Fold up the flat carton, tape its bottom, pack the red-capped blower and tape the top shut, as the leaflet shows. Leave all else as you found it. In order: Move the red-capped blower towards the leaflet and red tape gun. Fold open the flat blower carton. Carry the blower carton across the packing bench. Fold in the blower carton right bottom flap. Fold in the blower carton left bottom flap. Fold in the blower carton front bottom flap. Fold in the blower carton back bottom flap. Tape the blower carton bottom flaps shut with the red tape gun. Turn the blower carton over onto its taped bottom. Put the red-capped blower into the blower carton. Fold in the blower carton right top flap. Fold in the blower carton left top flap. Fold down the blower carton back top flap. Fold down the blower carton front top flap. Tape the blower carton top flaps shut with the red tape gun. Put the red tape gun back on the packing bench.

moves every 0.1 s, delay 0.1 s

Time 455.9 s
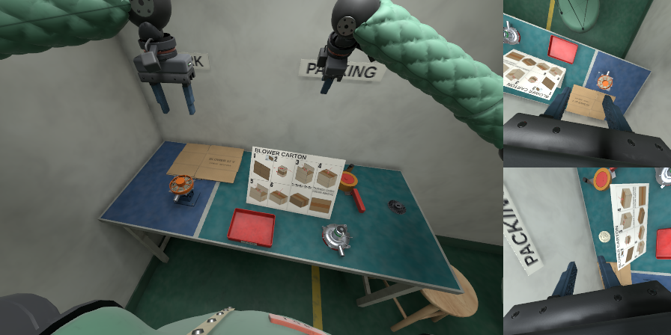C546 R560561397510588546481547414040e656562317 L453561358500600500400500509059e335522316 E505546

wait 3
R484513501e494493507 L498516512501507499535
R467528503e482497517 L496533526502513498500
R456537506e475509523 L493543534502516497500
R454538507 L493543535503516496500
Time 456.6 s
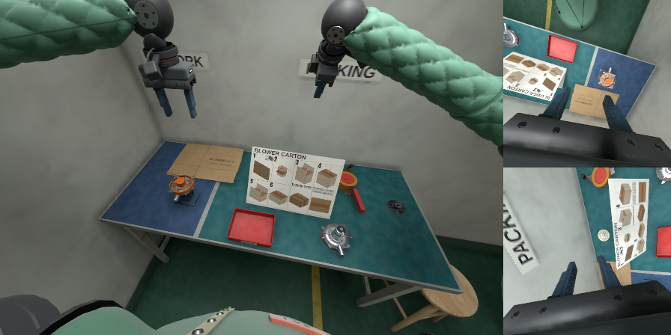C546 R553567399510588546481547414040e653560320 L451568364501600501402501518071e333526318 E505546

R455537506 L493543535503517496500
R457535504 L495541533503517497500
R460534503 L496540531503516497500e503519508
R459536502 L496541532503517497500
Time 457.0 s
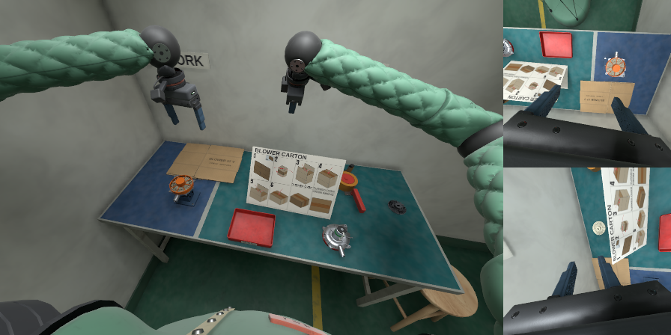C546 R536582401510588546481547414040e643567329 L449586377507600503409505541094e334536318 E505546

R460535503 L496540532504516497500
R458536505 L495541533504516497500
R458536506 L495542533503517496500
R457535505500499500500 L495542533503517496500e511519514
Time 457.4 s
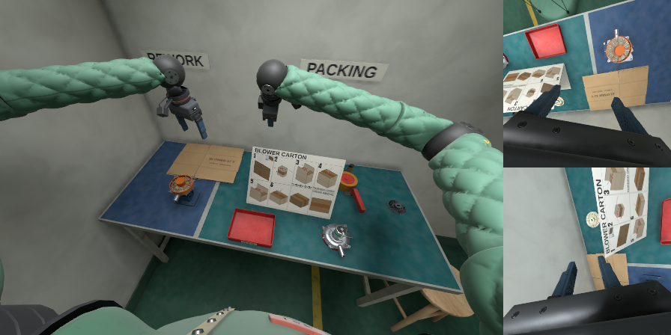C546 R518598404510588546481547414040e629575337 L447603391512599504421507561094e334544320 E505546

R458536504e462517515 L495541533503516497500e512518515
R460536504 L496540533504516497500e513518516
R461538505 L496541533503517497500
R462540504 L496541533503517497500
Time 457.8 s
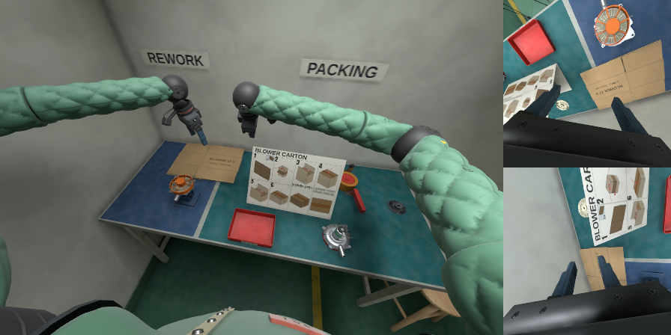C546 R501613407510588546482547414040e615582343 L445621405518598504438508578094e338551324 E505546

R465541505 L495540533503516497500
R467544504 L495541532504516497500
R470547504 L495541533504517496500e521524519
R473547504 L495540532503516496500e524523521
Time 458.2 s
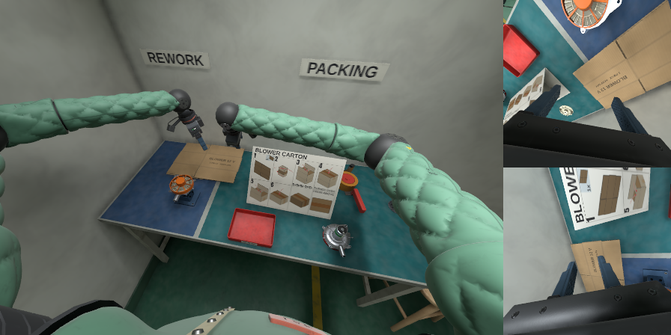C546 R487628409510588546482547414040e600591346 L443636418522597502456508589094e343559329 E505546

R476547505 L495540532503516497500
R476548504e468535494 L496540532503516497500
R476548504e467532494 L495540532503516497500
R475551503 L495542532503516497500
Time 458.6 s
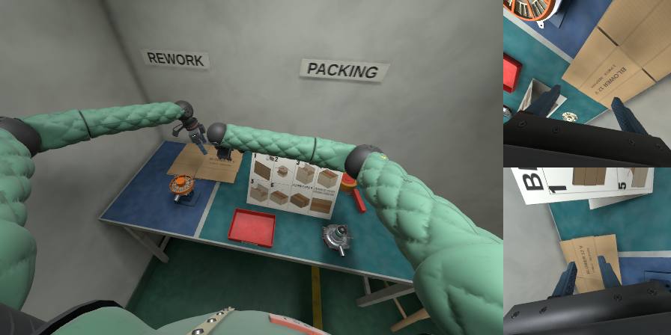C546 R476649411510588546482547414040e589602345 L441654431527596500479507598094e351568335 E505546

R475547505 L495540532504516497500
R474548504 L495540532504516497500e543532524
R475550504 L495540532503516497500
R478545504501499501500 L496536530503515497500
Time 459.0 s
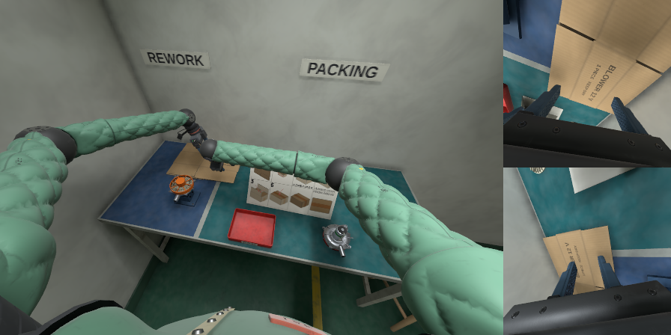C546 R465670414510588546482547414040e576612342 L439672445532595496503503600094e363580342 E505546

R486528502 L498524518502510498500
hold
R501498499500500500500
hold
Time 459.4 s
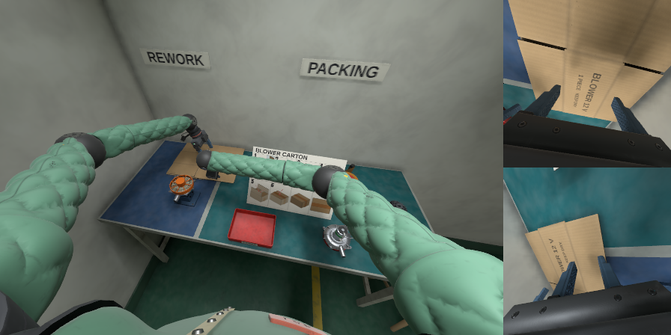C547 R457686415510588546482547414040e568618340 L437685454534594492520501598094e374588346 E505546

hold
hold
hold
L501498500
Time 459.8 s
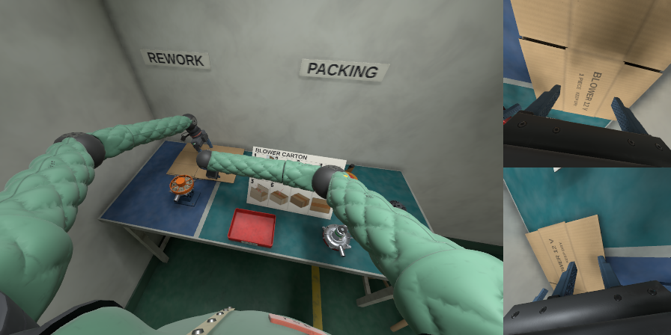C546 R457686416510588546482547414040e568618341 L437685455534594493520500598094e374588347 E505546

L501498500
R501497499
L502497499
R501498499 L501497499
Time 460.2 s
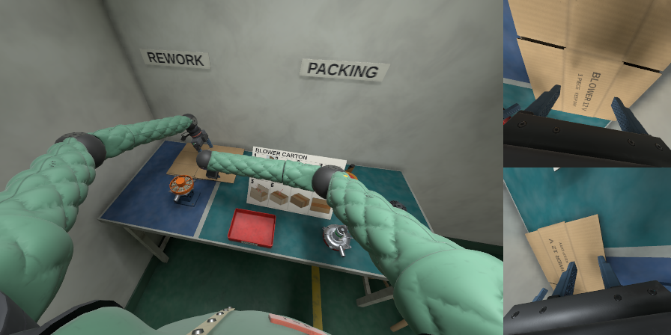C546 R457686416510588546482547414040e568618340 L437685455534594493520500598094e375588347 E505546

hold
R499509499 L499509499
R497527500 L498528499
R497535499e481513493 L497539499e532527507
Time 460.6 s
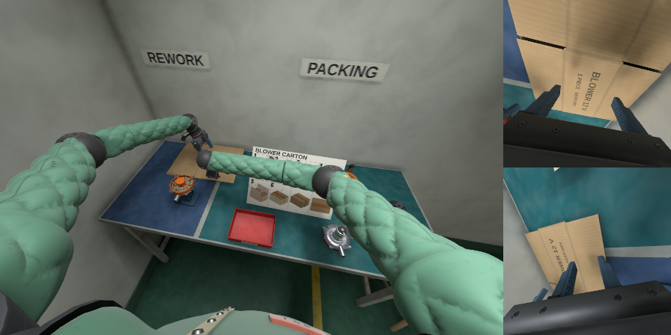C546 R457686416510588546482547414040e567618340 L437685455534594493520500598094e375589347 E505546

R499527499 L498533499
R501515500 L500519500501500501500
R501510498 L500512498
R501506498 L501507497
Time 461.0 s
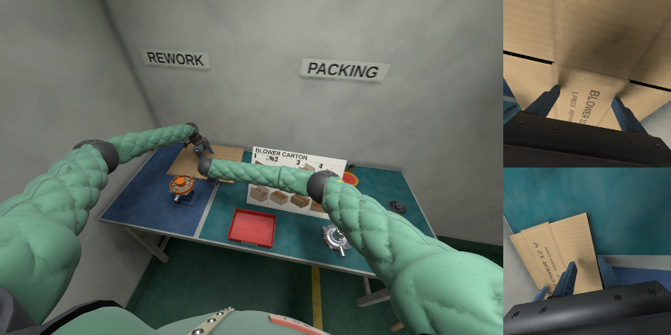C547 R456699416510588546482547413040e564622337 L436700456534594493520500598094e381595347 E505546

hold
hold
R500500500
hold
